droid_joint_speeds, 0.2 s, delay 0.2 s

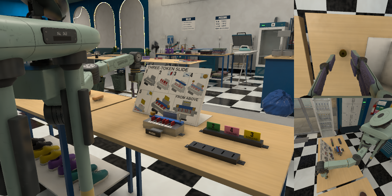R joints -17 103 91 46 80 99 -7, 898 -74 63, -1 0 -100, -38 -92 0, 44. Torso joints 573. Base. Camera -450 -497 415, 94 24 -26, 25 -97 -3

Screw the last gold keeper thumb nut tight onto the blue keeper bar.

[0.00, -0.01, 0.00, -0.01, 0.00, -0.01, 0.00, 0.63, 0.000, 0.000, 0.000, 0.00]
